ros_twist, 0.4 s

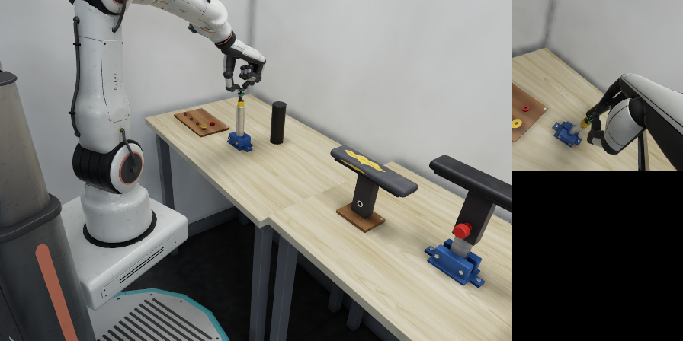R 643 65 947, 4 -1 -100, 97 -25 4, 5, tips 25 47 155, 25 84 157, 9 64 89, -14 61 79, -31 59 72. Base. Camera -379 -671 1424, 71 46 -53, 57 -82 4

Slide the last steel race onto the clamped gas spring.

twist: {linear: {x: 0.002, y: 0.000, z: -0.023}, angular: {x: 0.00, y: 0.00, z: 0.00}}
gripper: {position: 0.000}
thumb: {thumb_x: 0.000, thumb_y: 0.000, thumb_z: 0.000}
index: {index_x: 0.000, index_y: 0.000, index_z: 0.000}
middle: {middle_x: 0.000, middle_y: 0.000, middle_z: 0.000}
ring: {ring_x: 0.000, ring_y: 0.000, ring_z: 0.000}
little: {little_x: 0.000, little_y: 0.000, little_z: 0.000}
cmd_vel: {linear: {x: 0.000, y: 0.000}, angular: {z: 0.000}}
